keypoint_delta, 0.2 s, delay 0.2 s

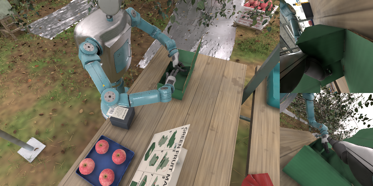R 158 732 644, 20 89 42, 39 -46 79, 30, tips 56 104 75, 27 144 97, 4 153 102. L 285 755 808, 78 49 -40, 45 1 89, 0, tips 16 -38 124, 20 -50 125, 8 -49 125. Base. Camera 810, -5 78 63, 100 6 0

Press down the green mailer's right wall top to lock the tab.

R499547500503498504499502497t499501500i500500500m500499500 L498513502506492501502492493t503467483i499522488m498509494
